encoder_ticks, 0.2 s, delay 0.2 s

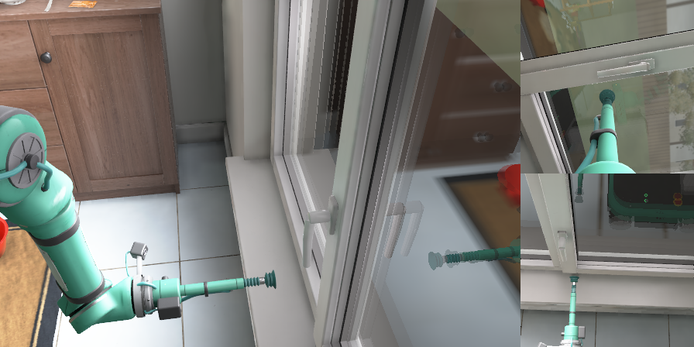R joints 23 26 73 74 -147 106 50, 398 -457 716, 1 -100 0, 0 0 100, 40. Torso joints 430. Camera -153 -339 1423, 76 -12 -64, -15 -99 1
2309,2340,2882,2885,376,3257,2612,40,430

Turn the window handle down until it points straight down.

2221,2330,2891,2909,453,3284,2617,40,430
